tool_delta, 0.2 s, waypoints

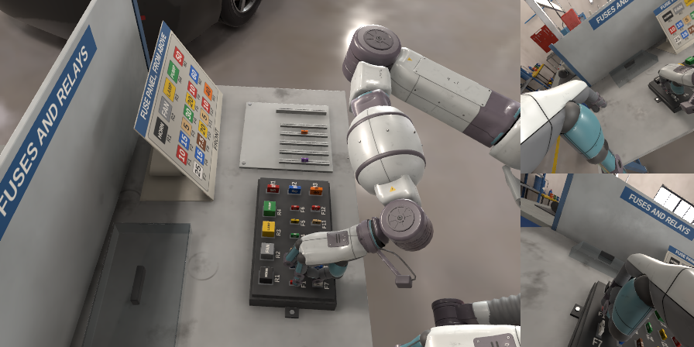R 96 838 399, -34 94 -7, -94 -33 8, 0, tips 30 55 100, 25 62 154, 8 54 93. L 247 616 154, 0 100 0, 100 0 -4, 119, tips 22 14 152, 30 -130 154, 6 -130 154. Camera 905, 1 77 63, 100 -1 0

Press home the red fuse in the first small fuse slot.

R499501502503499500500t501500501i500495498m500500500 L500498501500500500500
